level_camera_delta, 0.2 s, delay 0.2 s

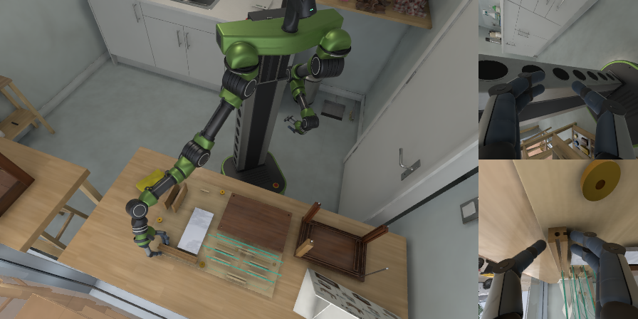R -279 1186 291, 47 87 -17, 34 0 94, 37, tips 0 -27 146, 12 26 147, -12 26 147. L 402 1226 1107, -48 50 72, 45 84 -29, 41, tips 0 30 146, 12 -29 146, -12 -29 147. Base. Camera 2038, 5 83 55, 100 -6 0

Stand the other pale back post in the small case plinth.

R500501500500500500471t500516496i500488498m500488498 L500500500500500500499t500500500i500500500m500500500 B500500500
